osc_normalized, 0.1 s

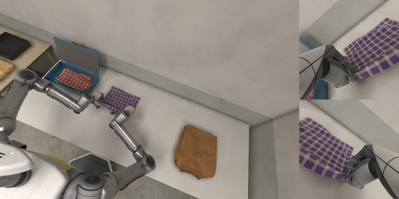R 611 -169 874, 2 1 -100, 100 -6 2, 0, tips 18 45 132, 24 61 135, 6 61 135, -11 56 132. L 612 85 875, 1 0 -100, -100 -1 -1, 0, tips 18 -48 132, 26 -60 136, 7 -59 135, -11 -54 132. Base. Camera 200 -358 1982, 48 6 -87, 36 -92 14

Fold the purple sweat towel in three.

[0.030, 0.003, 0.033, -0.013, 0.003, 0.014, 0.99, 0.000, 0.000, 0.000, 0.000, 0.000, 0.000, 0.000, 0.000, 0.000, 0.000, 0.000, 0.000, 0.030, -0.003, 0.032, 0.000, 0.000, 0.000, 0.99, 0.000, 0.000, 0.000, 0.000, 0.000, 0.000, 0.000, 0.000, 0.000, 0.000, 0.000, 0.000, 0.000, 0.000, 0.000]
